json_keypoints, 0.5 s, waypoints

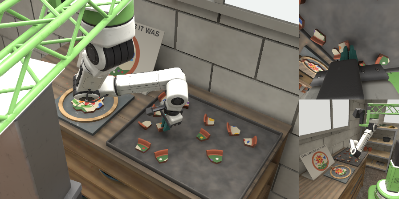R 576 -98 909, 19 22 -96, -63 -72 -30, 7. Base. Camera -504 -438 1970, 72 27 -63, 36 -93 1
{"arm": {"points": [552.8, -124.8, 1023.2, 584.6, -88.1, 912.7, 567.5, -107.8, 904.6]}, "base": [0.0, 0.0, 0.000]}

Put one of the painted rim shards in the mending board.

{"arm": {"points": [600.5, -46.3, 1063.2, 608.5, -1.7, 951.6, 605.0, -20.4, 945.6]}, "base": [0.2, -0.4, 0.000]}
